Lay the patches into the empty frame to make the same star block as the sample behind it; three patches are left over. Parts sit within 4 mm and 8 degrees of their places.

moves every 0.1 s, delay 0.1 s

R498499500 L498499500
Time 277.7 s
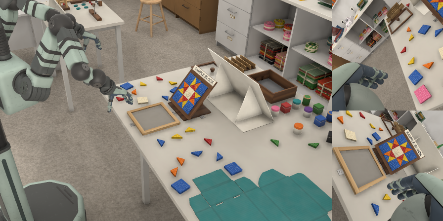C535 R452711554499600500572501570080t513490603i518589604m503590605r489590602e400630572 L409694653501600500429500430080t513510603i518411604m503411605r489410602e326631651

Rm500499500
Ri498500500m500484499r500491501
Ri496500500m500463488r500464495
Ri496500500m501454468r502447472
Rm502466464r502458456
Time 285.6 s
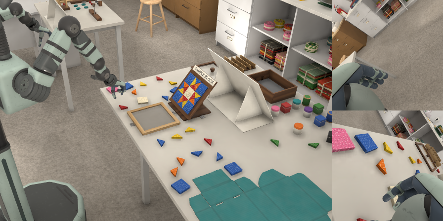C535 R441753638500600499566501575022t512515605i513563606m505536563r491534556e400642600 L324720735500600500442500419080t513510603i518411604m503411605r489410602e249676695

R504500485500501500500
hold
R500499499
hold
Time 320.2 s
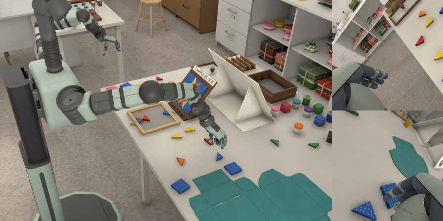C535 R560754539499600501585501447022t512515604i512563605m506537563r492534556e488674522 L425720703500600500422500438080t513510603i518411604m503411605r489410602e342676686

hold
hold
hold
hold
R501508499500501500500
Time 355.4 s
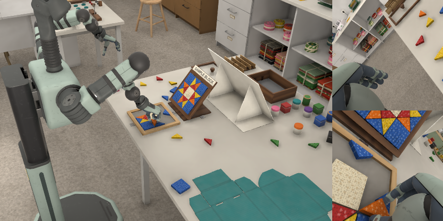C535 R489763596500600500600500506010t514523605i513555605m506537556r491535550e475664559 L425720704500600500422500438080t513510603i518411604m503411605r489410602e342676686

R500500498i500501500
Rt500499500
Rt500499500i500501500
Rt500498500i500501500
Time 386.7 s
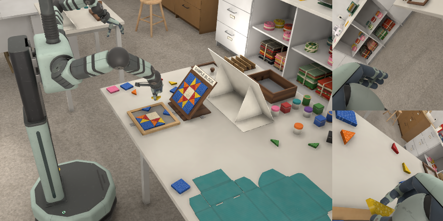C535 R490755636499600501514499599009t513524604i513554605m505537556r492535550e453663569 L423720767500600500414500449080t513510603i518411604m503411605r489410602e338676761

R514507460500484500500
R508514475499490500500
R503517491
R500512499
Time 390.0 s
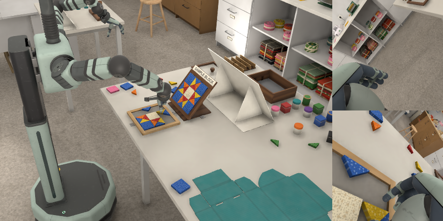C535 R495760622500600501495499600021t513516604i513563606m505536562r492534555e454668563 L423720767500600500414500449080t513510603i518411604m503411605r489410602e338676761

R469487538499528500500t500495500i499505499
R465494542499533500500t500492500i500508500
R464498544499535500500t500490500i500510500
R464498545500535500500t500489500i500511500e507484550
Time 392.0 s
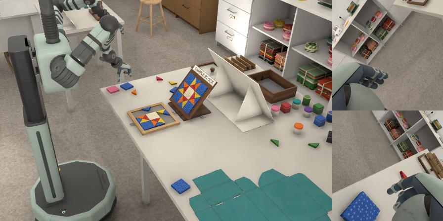C535 R444754688500600499575501566048t512498604i512581605m505536562r492534555e437652630 L423720767500600500414500449080t513510603i518411604m503411605r489410602e338676761

R502508500
R503516501e509516506
R503522502500500501500e509520508
R503524502t500502500i500498500e508521509
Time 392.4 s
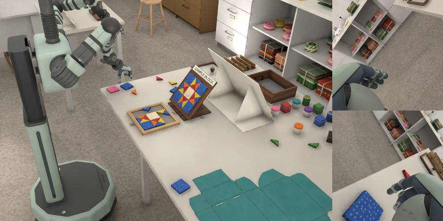C535 R445758689500600499575501566048t512498604i512581605m505536562r492534555e438655632 L423720767500600500414500449080t513510603i518411604m503411605r489410602e338676761

R502522501501500500500t500505500i500495500e510522506
R500516499t500508500i500492500e512521502
R499509498t500506500i500495500e508514500
R499503498t500504500i500495500e503506500
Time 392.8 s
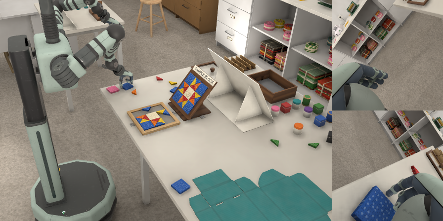C535 R446767689499600500575501566039t512504604i513574605m505537562r492534555e442664634 L423720767500600500414500449080t513510603i518411604m503411605r489410602e338676761

Rt500504500i500495500
hold
Rt500502500i500497500
Rt501505500i501495500m500500498r500500498
R500497499m500500497
R500487499t500506500i500494500r500500497
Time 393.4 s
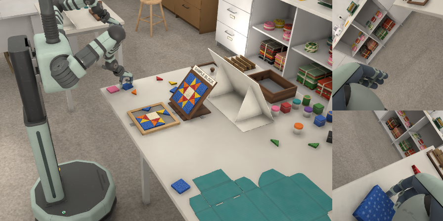C535 R445767689499600500575501566035t512506604i513572605m505537562r492534555e443665634 L423720767500600500414500449080t513510603i518411604m503411605r489410602e338676761

R501476497500501500500i500493500m500500497
R508471487500502500500r500500498
R518472476500503500500t500506500m500500497r500501498
R527482465500504500500
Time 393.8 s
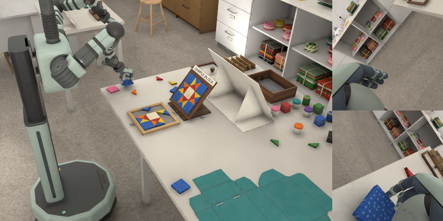C535 R447759687499600500576501565035t513506605i513571605m505537558r492534552e443659629 L423720767500600500414500449080t513510603i518411604m503411605r489410602e338676761

R532493459500505500500
R534499456500505500500
R535500456500506500500e518502454
R535499455500506500500
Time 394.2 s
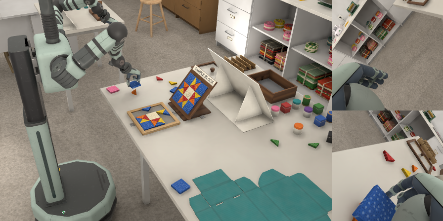C535 R461755669499600500580501559035t513506605i513571605m505537556r492535550e450655607 L423720767500600500414500449080t513510603i518411604m503411605r489410602e338676761

R534500455500506500500
R534499455500506500500
R535499455500506500500
R535499456500506500500
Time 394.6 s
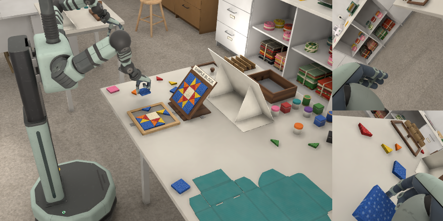C535 R474755653498600500585501553035t513506605i513571605m505537556r492535550e453656592 L423720767500600500414500449080t513510603i518411604m503411605r489410602e338676761

R534500457500506500500
R530503461500505500500e499512464
R524508468500504500500
R513514481
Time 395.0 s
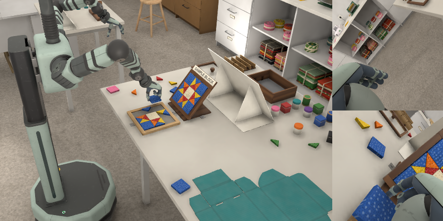C535 R490756633498600501589501545035t513506605i513571605m505537556r492535550e453660572 L423720767500600500414500449080t513510603i518411604m503411605r489410602e338676761

R504517493
R500511499
R499504500
hold
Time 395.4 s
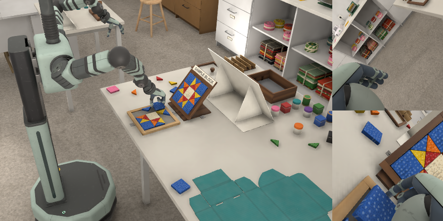C535 R492761630498600501590502544035t513506605i513571605m505537556r492535550e454663571 L423720767500600500414500449080t513510603i518411604m503411605r489410602e338676761

hold
R499500499
R500502499
R500502499
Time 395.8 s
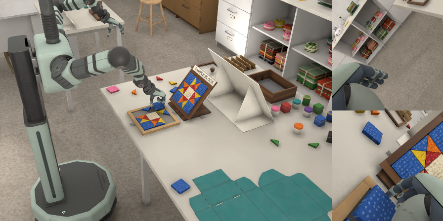C535 R492762630498600501590501544035t513506605i513571605m505537556r492535550e455663571 L423720767500600500414500449080t513510603i518411604m503411605r489410602e338676761

R499502499
R499503499
R499505499
R500504499
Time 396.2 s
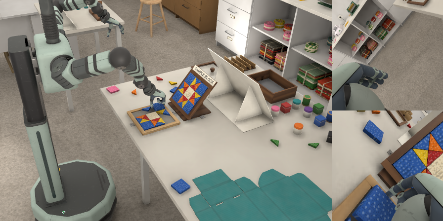C535 R492763630498600500590502544035t513506605i513571605m505537556r492535550e455664572 L423720767500600500414500449080t513510603i518411604m503411605r489410602e338676761

R500503500
R500502500
hold
hold
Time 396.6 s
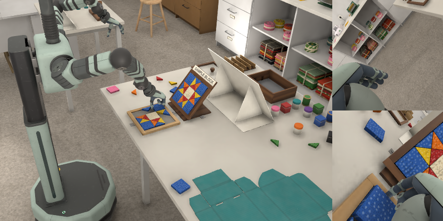C535 R492765630498600501590501544035t513506605i512571605m505537556r492535550e456665572 L423720767500600500414500449080t513510603i518411604m503411605r489410602e338676761

Rt500503500i500497500
Rt500500499i500499500
Rt500499500i500501500
hold
Rt500500501i500502500
Rt500499500i500502500
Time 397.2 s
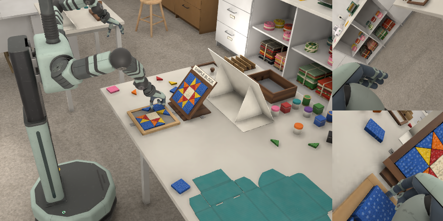C535 R492765630498600501590501544037t512504604i512571605m505537556r492535550e456665572 L423720767500600500414500449080t513510603i518411604m503411605r489410602e338676761

Rt500496500i500507500
Rt500494500i500510500m500500503r500499502
Rt500496500i500510499m500500505r500499504
R499497499i501507499m500500505
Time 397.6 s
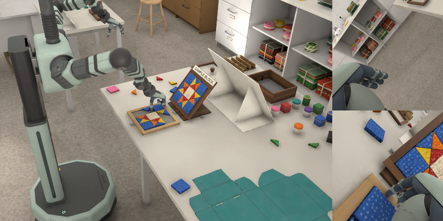C535 R492765630498600501590501544046t512499605i512580605m505536558r492534551e456665572 L423720767500600500414500449080t513510603i518411604m503411605r489410602e338676761

R499487499i500501500r500500503
R497478501i500497501
R488476511500499500500m500500501
R477480523t500502500
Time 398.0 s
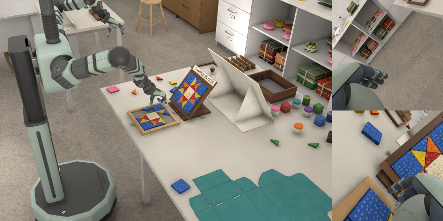C535 R492760631498600501590501544048t512499604i512582605m505536562r492534555e454662571 L423720767500600500414500449080t513510603i518411604m503411605r489410602e338676761

R470488532499499500500t500505500i500495500
R466495537500498500500t500508500i500492500e502491541
R463499539500498500500t500510500i500490500e501494545
R463499539500498500500t500511500i500490500
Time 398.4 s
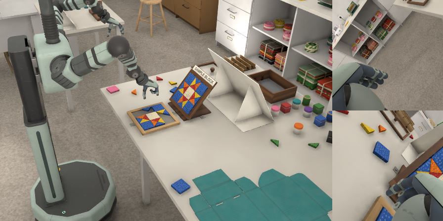C535 R481755643498600500589502546040t512503605i513575606m505536562r492534555e453656584 L423720767500600500414500449080t513510603i518411604m503411605r489410602e338676761

R463499538500498500500t501500500i500499500
R464498537500498500500t500504500i500496500m500500498r500500498
R467499533t500499500m499500500r500500501
R473499528500499499500t500503500i500495500m500500501r500500501
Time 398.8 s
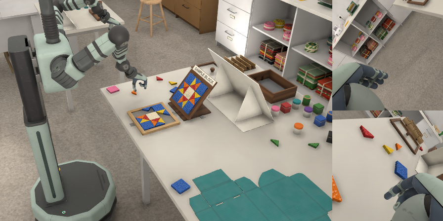C535 R466754660498600499587502549030t513510605i512568606m505536562r492534555e450653605 L423720767500600500414500449080t513510603i518411604m503411605r489410602e338676761

R479499521t500501500m500500501r500500501
R484499515500499500500t500507499i500494499m500500499r500500498
R491499507t500502500i500500499m500501500r499500500
R497499502t500501500i500501500m500500501r500500501
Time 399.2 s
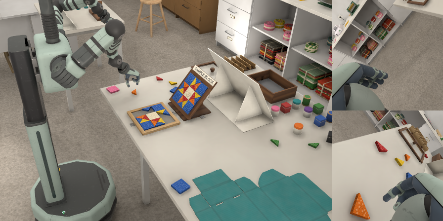C535 R456754671499600499587501550021t513515604i513562605m505536562r492534555e444652619 L423720767500600500414500449080t513510603i518411604m503411605r489410602e338676761

Rm500500501r500500501
hold
R500501498
R502508499
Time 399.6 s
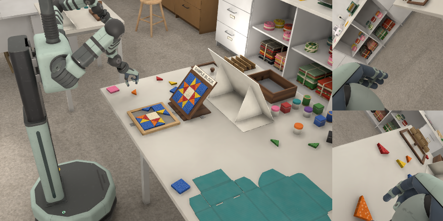C535 R456754671499600499587501550023t513515605i513564605m505536563r492534556e444652619 L423720767500600500414500449080t513510603i518411604m503411605r489410602e338676761

R503516501
R504522502e510521508
R503525501501500500500t500502500i500498500
R502522500t500506500i500494500
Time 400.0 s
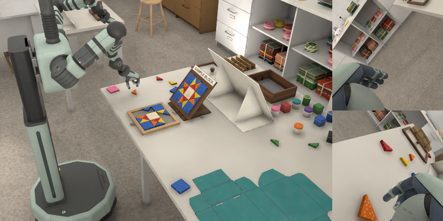C535 R457760672499600499587501550023t513515605i513564605m505536563r492534556e447657621 L423720767500600500414500449080t513510603i518411604m503411605r489410602e338676761

R500516499t500509500i500491500
R499509498t500510500i500494500
R499503499t500504500i500494500
Rt500499500i500497500
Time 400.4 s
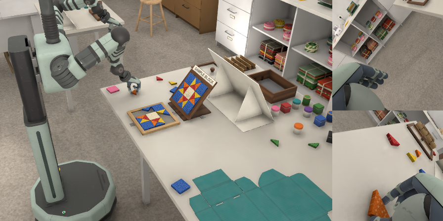C535 R458767672499600500587501550011t513523605i513557606m505536562r492534556e449663624 L423720767500600500414500449080t513510603i518411604m503411605r489410602e338676761

R499500499t501503499i501494499m500500499r500500499
Rt501505498i501495498m500500497r500500497
Rt501507498i501494498
R499498499t500507499m500500497r500500498
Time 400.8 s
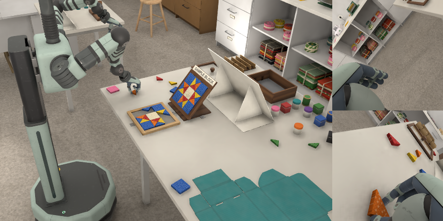C535 R458768672499600500587501550010t513523604i513554605m505537560r492534553e449664624 L423720767500600500414500449080t513510603i518411604m503411605r489410602e338676761

R499487499t500506499m500500497r500500498
R501475497500499500500i500494499
R507469485500497500500m500500498r500501498
R515471471500495500500
